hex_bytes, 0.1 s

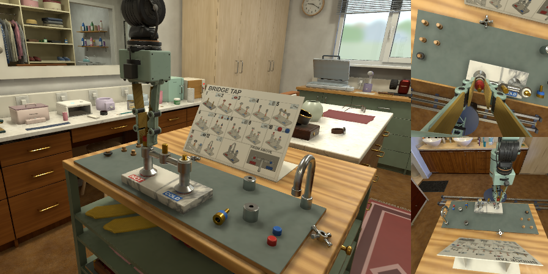R -161 240 749, 0 100 0, 82 0 -57, 26. Camera 1257, 1 30 95, 100 -4 0

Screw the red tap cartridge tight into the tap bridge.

8008008008008019F4E8C
